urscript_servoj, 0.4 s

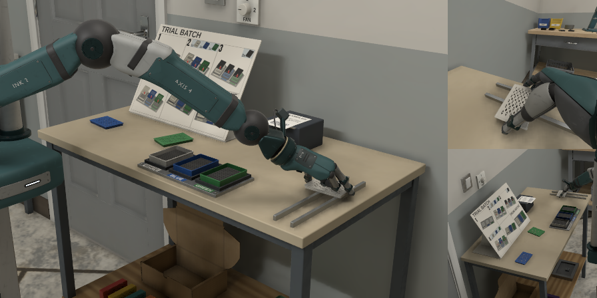R joints -46 56 70 2 54, 584 596 23, -6 64 -77, 99 10 1, 65, tips 15 -8 124, 15 100 125, 6 43 73. Torso joints 529. Base. Camera 1305 -456 581, -66 66 -35, 71 71 0
servoj([-0.8035, 0.9804, 1.2141, 0.0332, 0.9408])
rq_move(82)
set_thumb([0.015, -0.008, 0.124])
set_index([0.015, 0.100, 0.125])
set_middle([0.006, 0.043, 0.073])
set_torso([0.529])
set_base([0.000, 0.000, 0.0000])

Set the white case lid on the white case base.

servoj([-0.8034, 0.9764, 1.2130, 0.0386, 0.9405])
rq_move(122)
set_thumb([0.015, -0.004, 0.126])
set_index([0.015, 0.096, 0.126])
set_middle([0.006, 0.043, 0.071])
set_base([0.000, 0.000, -0.0002])
